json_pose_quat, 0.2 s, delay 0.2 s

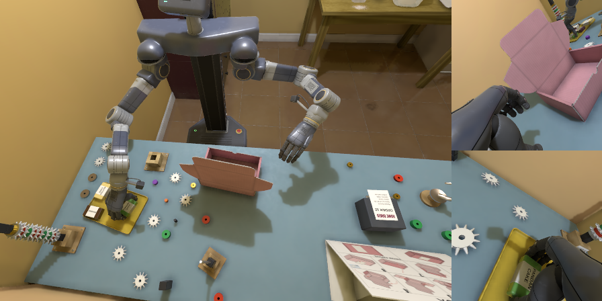R 700 -271 780, 0 0 -100, 93 -37 0, 68, tips 16 4 125, 21 87 125, 4 87 125, -12 87 122, -27 85 110. L 478 390 912, 25 -19 -95, -75 59 -31, 62, tips 15 -8 124, 21 -85 126, 4 -85 125, -13 -85 122, -28 -88 109. Base. Camera 885 208 1641, -49 -8 -87, -6 100 -6
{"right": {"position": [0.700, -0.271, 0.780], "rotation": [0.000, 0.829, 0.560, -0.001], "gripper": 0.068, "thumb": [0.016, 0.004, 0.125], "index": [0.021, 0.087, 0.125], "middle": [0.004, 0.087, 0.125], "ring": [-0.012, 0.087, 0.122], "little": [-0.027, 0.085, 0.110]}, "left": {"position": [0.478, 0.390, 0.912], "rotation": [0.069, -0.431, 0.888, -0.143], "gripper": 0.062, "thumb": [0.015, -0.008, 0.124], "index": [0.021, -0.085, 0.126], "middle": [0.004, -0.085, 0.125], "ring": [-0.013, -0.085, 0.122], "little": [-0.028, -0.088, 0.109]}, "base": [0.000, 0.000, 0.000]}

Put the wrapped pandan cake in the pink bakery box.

{"right": {"position": [0.699, -0.271, 0.780], "gripper": 0.051, "thumb": [0.015, 0.011, 0.124], "index": [0.021, 0.082, 0.126], "middle": [0.004, 0.084, 0.125], "ring": [-0.013, 0.085, 0.122], "little": [-0.028, 0.083, 0.109]}, "left": {"little": [-0.028, -0.087, 0.109]}}
